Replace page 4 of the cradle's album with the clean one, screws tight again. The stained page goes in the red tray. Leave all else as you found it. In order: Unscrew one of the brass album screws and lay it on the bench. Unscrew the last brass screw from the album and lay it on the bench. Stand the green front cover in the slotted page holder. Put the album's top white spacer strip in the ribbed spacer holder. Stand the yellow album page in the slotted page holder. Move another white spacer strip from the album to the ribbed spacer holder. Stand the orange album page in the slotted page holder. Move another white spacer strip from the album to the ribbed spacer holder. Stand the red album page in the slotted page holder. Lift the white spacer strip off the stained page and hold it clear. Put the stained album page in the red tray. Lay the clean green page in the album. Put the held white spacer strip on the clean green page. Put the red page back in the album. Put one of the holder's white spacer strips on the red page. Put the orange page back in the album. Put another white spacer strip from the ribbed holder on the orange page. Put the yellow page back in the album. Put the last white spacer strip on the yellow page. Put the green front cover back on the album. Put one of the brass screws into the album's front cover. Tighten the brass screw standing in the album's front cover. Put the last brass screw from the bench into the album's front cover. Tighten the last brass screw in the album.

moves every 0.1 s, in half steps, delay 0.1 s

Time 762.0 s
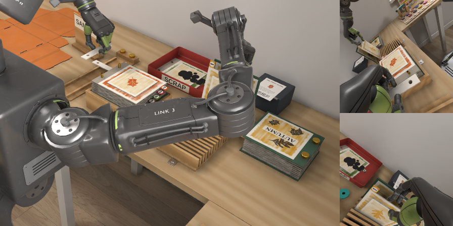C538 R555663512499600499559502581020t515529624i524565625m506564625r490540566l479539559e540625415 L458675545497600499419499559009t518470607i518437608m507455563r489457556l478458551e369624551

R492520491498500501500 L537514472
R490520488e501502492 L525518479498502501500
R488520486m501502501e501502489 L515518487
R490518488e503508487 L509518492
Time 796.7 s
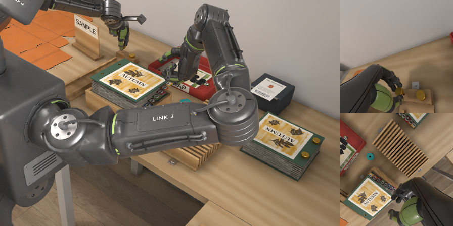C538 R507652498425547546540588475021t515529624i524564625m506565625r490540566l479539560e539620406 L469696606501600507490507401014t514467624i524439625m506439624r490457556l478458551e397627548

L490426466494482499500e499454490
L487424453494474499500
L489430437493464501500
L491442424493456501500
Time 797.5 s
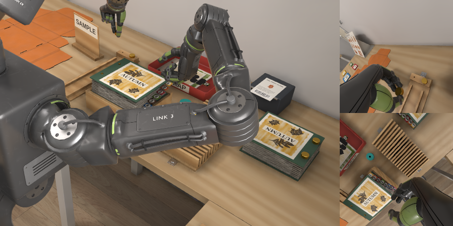C538 R507652498425547546540588475021t515529624i524564625m506565625r490540566l479539560e539620406 L468672577500600500546500411014t514467624i524439625m506439624r490457556l478458551e404611540

L512488396498440501500
L513490398498442501500
L511494404498448501500
L509500417498454501500e546498467
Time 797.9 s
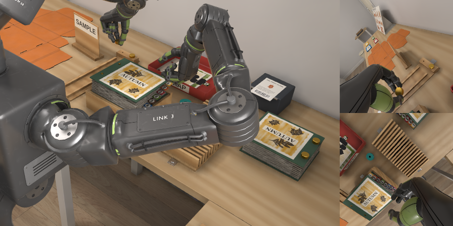C538 R507652498425547546540588475021t515529624i524564625m506565625r490540566l479539560e539620406 L471669556500600501577501437014t514467624i524439625m506439624r490457556l478458551e415610534

L504506436498464501500e534492469
L502510456500476500500e523498481
L498512476499488498500e512504493
L497512490
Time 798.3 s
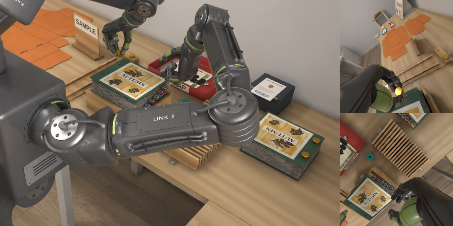C538 R507652498425547546540588475021t515529624i524564625m506565625r490540566l479539560e539620406 L472671546500600501588501452014t514467624i524439625m506439624r490457556l478458551e420609530

L496506498
hold
hold
L497502500
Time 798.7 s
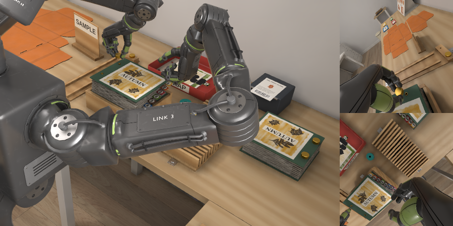C538 R507652498425547546540588475021t515529624i524564625m506565625r490540566l479539560e539620406 L472673546500600500588500453014t514467624i524439625m506439624r490457556l478458551e420610530

L498506501
L497512503
L500516503
L500514503
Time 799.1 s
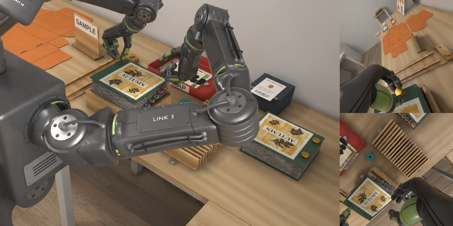C538 R507652498425547546540588475021t515529624i524564625m506565625r490540566l479539560e539620406 L472675546500600500588500453014t514467624i524439625m506439624r490457556l478458551e420611530

L498508501
hold
hold
L497498500
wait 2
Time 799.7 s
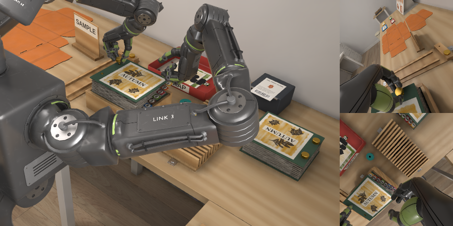C538 R507652498425547546540588475021t515529624i524564625m506565625r490540566l479539560e539620406 L472677546500600500588500453014t514467624i524439625m506439624r490457556l478458551e421612530

hold
hold
L494498499
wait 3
L499500498
L500502500
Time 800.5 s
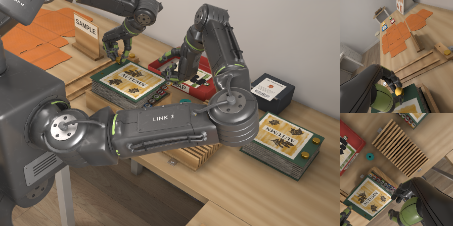C538 R507652498425547546540588475021t515529624i524564625m506565625r490540566l479539560e539620406 L472677546500600500588500453014t514467624i524439625m506439624r490457556l478458551e420612531

L500506500
L497508500
L496506498
hold
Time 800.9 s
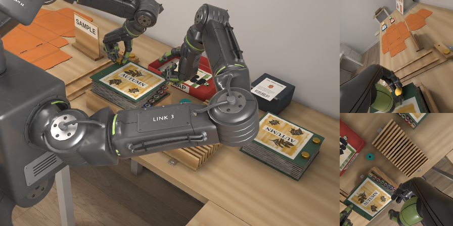C538 R507652498425547546540588475021t515529624i524564625m506565625r490540566l479539560e539620406 L472678546500600500588500453014t514468624i524439625m506440624r490457556l478458551e421613531

hold
L497498500500516500500
L497498500500538500500
L496498501500566500500
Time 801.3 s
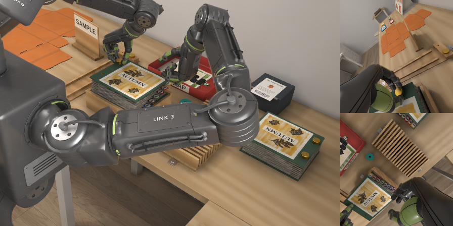C538 R507652498425547546540588475021t515529624i524564625m506565625r490540566l479539560e539620406 L472678546500600500581500441014t515468624i524439625m506440624r490457556l478458551e419612531

L494498499502590499500e450466518
L494498499502602499500
L496498501500604500500
L497498500500604500500e421486530
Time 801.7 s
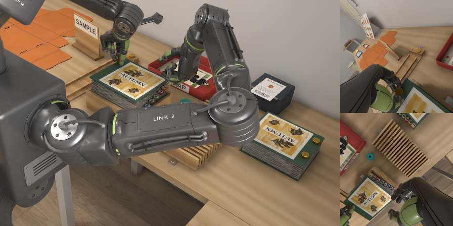C538 R507652498425547546540588475021t515529624i524564625m506565625r490540566l479539560e539620406 L472678546500600500523500403014t515468624i524439625m506440624r490457556l478458551e406606537

L497498500499604498500
L497498500499604498500e408508533
L497500500500602500500
L496498498502600499500e414526528
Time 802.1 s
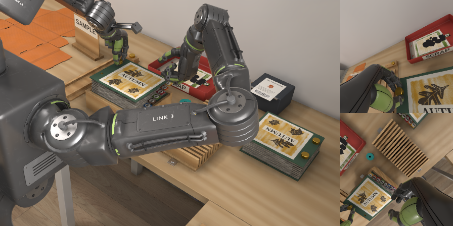C538 R507652498425547546540588475021t515529624i524564625m506565625r490540566l479539560e539620406 L472679547500600500457500410014t515467624i524439625m506439624r490457556l478458551e387607543

L496498498500598500500
L497498500500592500500
L497498500499580498500
L497498500499574498500
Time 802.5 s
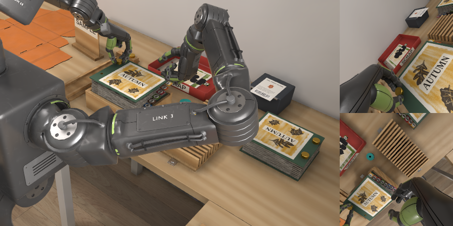C538 R507652498425547546540588475021t515529624i524564625m506565625r490540566l479539560e539620406 L471679547500600500406500465014t515467624i525438625m506439624r490457556l478458551e374614548

L498498501499574498500
L500498500500576500500e495582522
L498498501502578499500e514600523
L498498501502586499500e533594514
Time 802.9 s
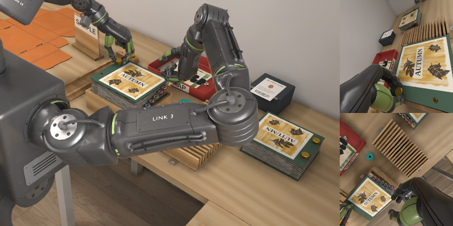C538 R507652498425547546540588475021t515529624i524564625m506565625r490540566l479539560e539620406 L471679547500600500401500512014t515467624i524439625m506439624r490457556l478458551e373630552

L498498501500594500500
L498498501500600500500
L500498500502602499500
L499498498502606499500
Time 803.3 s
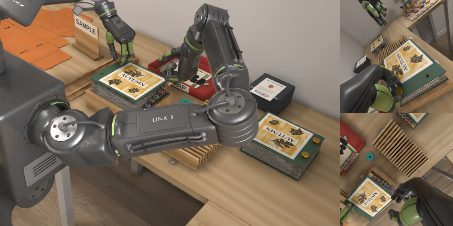C538 R507652498425547546540588475021t515529624i524564625m506565625r490540566l479539560e539621406 L472679547500600499431501572014t515467624i525438625m506439624r490457556l478458551e387640552

L499498498502596499500e602486475
L499498498502558499500
hold
L494498499501502502500
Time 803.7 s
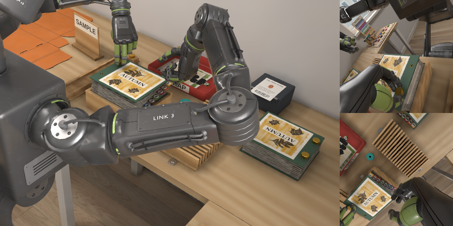C538 R508653498425547546540588475021t515529624i524564625m506565625r490540566l479539560e539620406 L472679547501600499479501598013t515467624i525438625m506440624r490457556l478458551e401638548

L494496499501500502500
hold
Lt500493498i498506499
L497498500500498500500t500498500i499502500m500501500
L497498500500492500500t500501500i500499500m500499500
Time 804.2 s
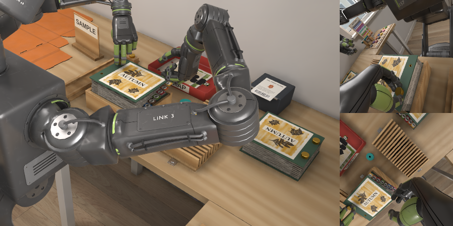C538 R507652498425547546540588475021t515529624i524564625m506565625r490540566l479539560e539620406 L472679547500600499479501598014t514467624i524438626m506439624r490457556l478458551e401638548

L496498501500478500500t500503500i501497499m500496500
L496498501502460499500t500505500i501495500m500495500
L496500501502430499500i500496500
L494498499500408500500t501504500r500501502l500501501e412492519
